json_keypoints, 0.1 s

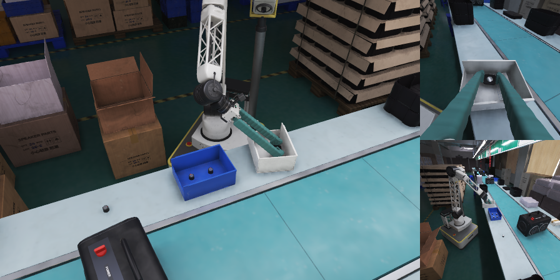R 458 444 40, -23 71 -67, 95 31 0, 48. Camera 1480 549 972, -69 -29 -67, -38 93 -1
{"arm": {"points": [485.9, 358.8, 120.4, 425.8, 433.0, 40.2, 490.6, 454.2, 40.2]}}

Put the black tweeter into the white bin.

{"arm": {"points": [486.0, 358.9, 120.3, 417.6, 430.4, 40.0, 498.9, 457.0, 40.0]}}
